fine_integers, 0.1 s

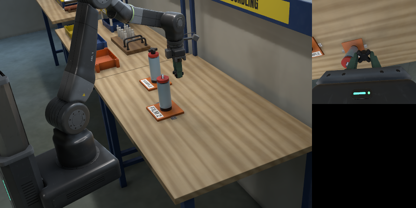R 587 33 215, 0 -1 -100, -35 -94 1, 35. Base. Camera -306 -1178 901, 47 74 -48, 81 -58 -11
58686,3283,21464,30840,-5586,-1,3545,0,0,0

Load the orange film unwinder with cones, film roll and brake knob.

57350,8157,22398,31078,-4654,-4,2764,-17,14,0
